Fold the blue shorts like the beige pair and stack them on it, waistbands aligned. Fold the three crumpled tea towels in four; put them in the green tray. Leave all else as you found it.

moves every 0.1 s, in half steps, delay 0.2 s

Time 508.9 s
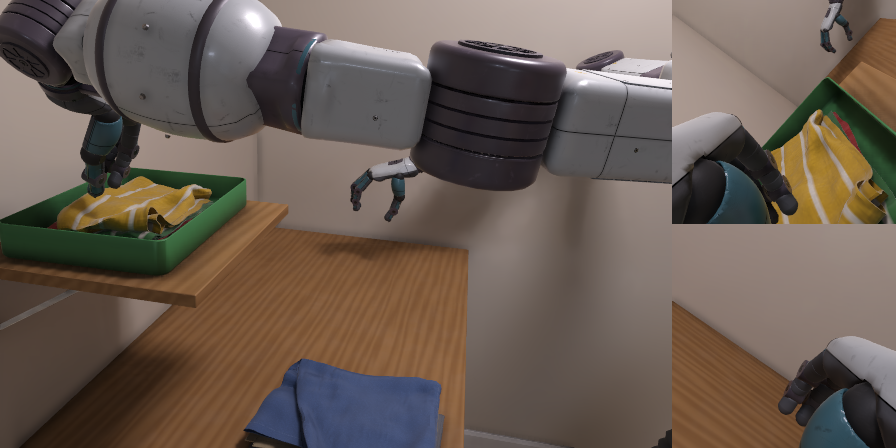C518 R532618631474597504405474515070t521513653i530603654m506603654e674524636 L423549444472594520483515403012t521458653i530426655m506426654e535512380

L500502502
hold
L502498498
L508494499
L518492503498500500500
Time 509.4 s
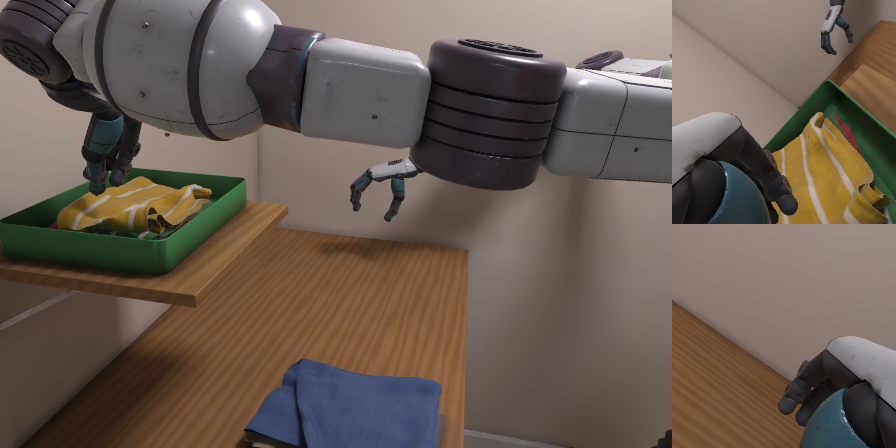C518 R531618631474597504405474515070t521513653i530603654m506603654e674524636 L423548444472594520483516403012t521458653i530426655m506426654e535512379

L528490505496500497500
L537490506495500495500
L542496505495500495500
L541502507494500497500
L536510504492500497500
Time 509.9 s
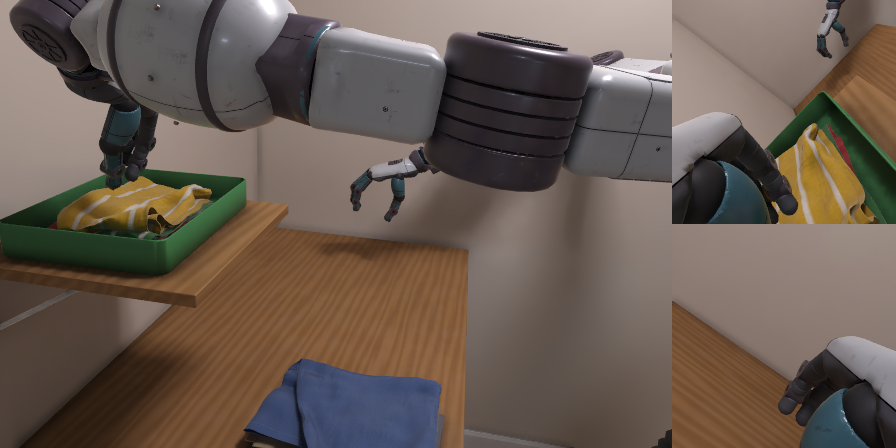C518 R531618631474597504405474515070t521513653i530603654m506603654e674524636 L428546445474595518483513402012t521458653i530426655m506426654e537510373

L530514503492502497500
L518522499
L509524497498500500500
L503516496498500500500
hold
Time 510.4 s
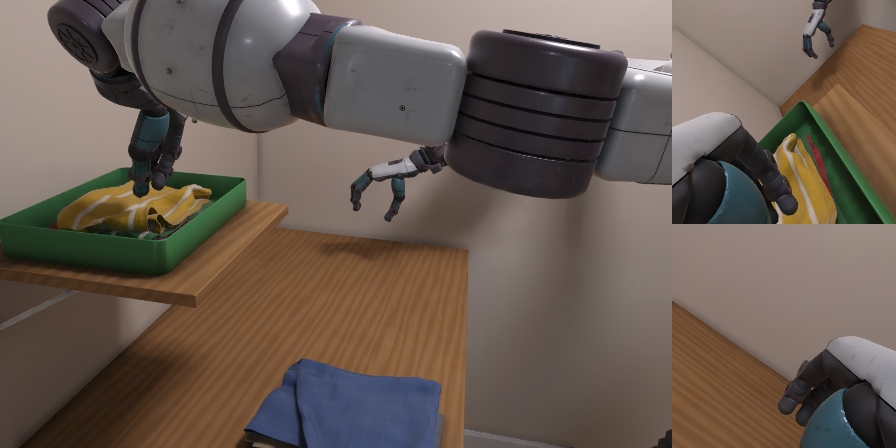C518 R531618631474597504405474515070t521513653i530603654m506603654e674524636 L437549446476596512483508402012t521458653i530426655m506426654e540510365

hold
hold
hold
L498502500
L498504498
L498506498
